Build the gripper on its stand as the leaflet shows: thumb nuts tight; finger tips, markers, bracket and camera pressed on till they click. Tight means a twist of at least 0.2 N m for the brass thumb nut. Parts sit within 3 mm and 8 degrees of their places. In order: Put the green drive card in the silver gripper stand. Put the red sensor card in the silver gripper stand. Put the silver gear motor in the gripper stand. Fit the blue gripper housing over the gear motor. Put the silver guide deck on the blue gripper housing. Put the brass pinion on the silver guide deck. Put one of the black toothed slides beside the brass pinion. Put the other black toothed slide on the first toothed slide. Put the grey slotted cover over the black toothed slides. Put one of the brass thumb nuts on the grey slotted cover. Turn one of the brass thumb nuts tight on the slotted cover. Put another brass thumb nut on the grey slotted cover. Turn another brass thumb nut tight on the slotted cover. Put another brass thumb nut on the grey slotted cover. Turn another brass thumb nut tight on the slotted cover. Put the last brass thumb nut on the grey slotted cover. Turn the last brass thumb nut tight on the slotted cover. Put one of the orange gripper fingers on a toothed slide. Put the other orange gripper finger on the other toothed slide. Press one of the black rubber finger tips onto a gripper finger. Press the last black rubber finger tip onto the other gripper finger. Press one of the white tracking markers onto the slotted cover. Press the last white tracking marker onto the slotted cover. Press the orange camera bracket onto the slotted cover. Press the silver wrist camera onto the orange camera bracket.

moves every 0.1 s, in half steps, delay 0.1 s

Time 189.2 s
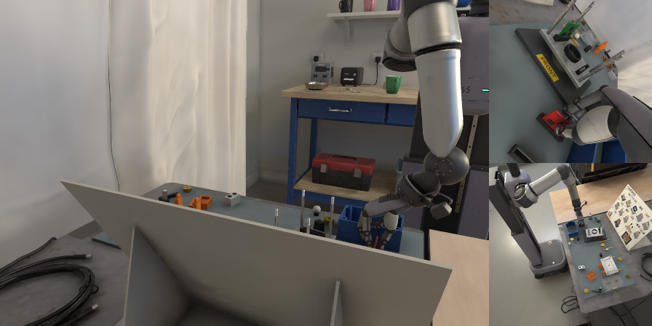C518 R566593403500600500410500543003t512531605i521546607m506547606r492534556e583480421

Rt501510496i498496498m499497498r500500498
Rt502515495i499497498m499498498
Rt502513496i499498499r500500497
hold
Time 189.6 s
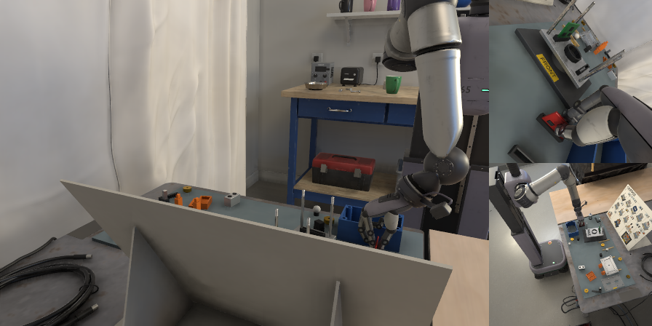C518 R566593403500600500410500543001t512531605i520544606m505545605r492534554e583480421

Rr500500498
Rt502511496i500497498r500500498
hold
Rr500500498
hold
R502496500r500500498
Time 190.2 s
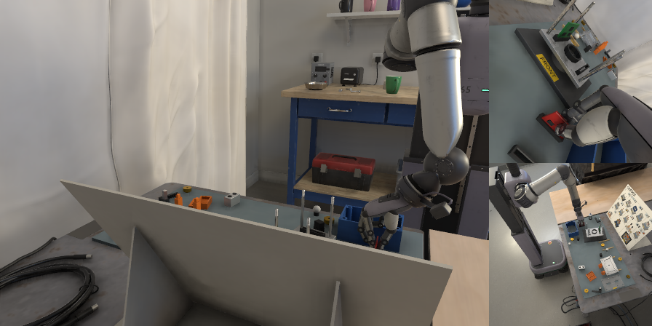C518 R566593403500600500410500544001t512531605i520544606m505546605r492534551e583480421

R502480500
R502460500
R502430500r500501499e500442522
R502406500e499424535
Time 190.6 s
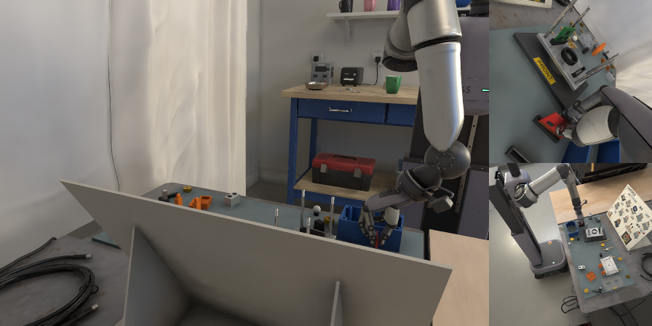C518 R566589403500600500410500543001t512532605i520543606m505546605r492534549e583478421

R502388500e496410548
R497380504502496500500e494408558
R483386505500478500500t503512496i499497498m500496498r500501499e493410566
R463402509500454500500t503513496i498496498m500495498
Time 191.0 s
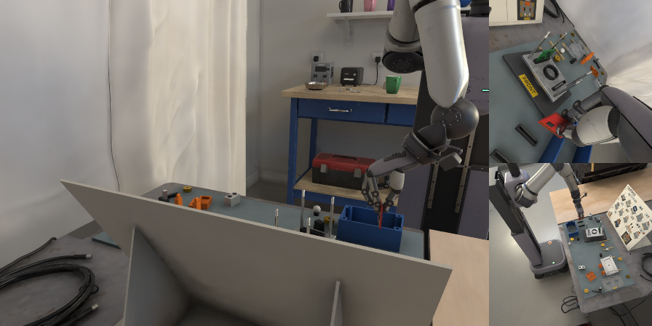C518 R566570403500600500409500542001t511532605i520543606m505546605r492535548e582463429

R442432513500426500500t503514496i498496498
R427460518500404500500
R418480520502392500500i499496498r500500499
R418488522502388500500i499496498m500495497
